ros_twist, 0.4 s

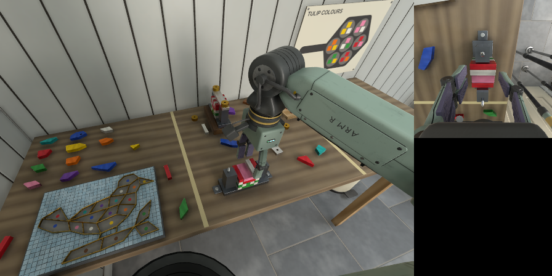R 487 -224 95, 0 0 -100, -100 0 0, 59. Base. Camera 234 -24 486, 67 -21 -71, -30 -95 0

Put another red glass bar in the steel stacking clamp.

twist: {linear: {x: 0.054, y: 0.124, z: 0.078}, angular: {x: 0.00, y: -0.01, z: 0.06}}
gripper: {position: 0.062}
cmd_vel: {linear: {x: 0.000, y: 0.000}, angular: {z: 0.000}}
